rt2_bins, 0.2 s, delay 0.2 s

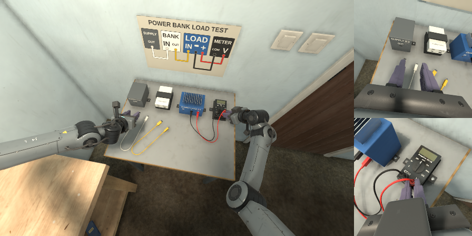R 643 -278 63, 52 36 -77, 58 -82 0, 10. L 595 221 149, 75 -14 -65, -19 -98 0, 36. Base. Head 0 62. Camera 224 0 808, 47 0 -88, 0 -100 0

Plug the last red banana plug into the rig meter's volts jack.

0 128 128 127 128 128 128 255 128 128 128 128 128 128 157 128 128 128 128 128
